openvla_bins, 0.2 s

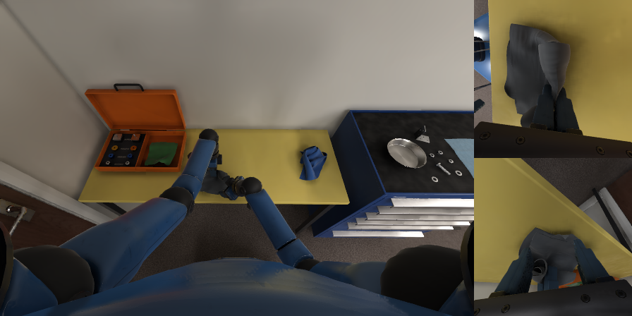R -47 139 901, -44 15 89, -62 66 -42, 61. L -113 72 954, 0 69 73, 1 -73 69, 7. Base. Head 0 57. Camera 887, 0 -54 -84

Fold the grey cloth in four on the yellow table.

128 128 128 128 128 128 165 128 124 116 139 128 128 18 128 128 128 128 128
